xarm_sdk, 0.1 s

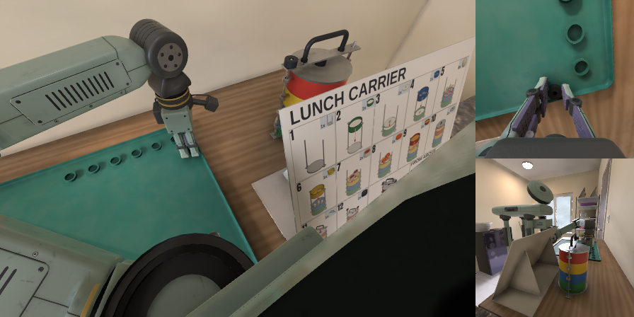R 561 -114 25, 0 0 -100, 92 -39 0, 25. Base. Head -33 55. Camera 217 -39 437, 48 -31 -82, -54 -84 0
arm.set_servo_cartesian([561.2, -113.7, 25.1, -179.9, -0.1, 67.1])
arm.set_gripper_position(177)
base.move(0.0, 0.0, 0.0)
head.move(-33.0, 54.9)

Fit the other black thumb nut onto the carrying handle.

arm.set_servo_cartesian([560.6, -114.5, 38.6, -179.9, -0.1, 67.1])
arm.set_gripper_position(131)
base.move(0.0, -0.1, 0.0)
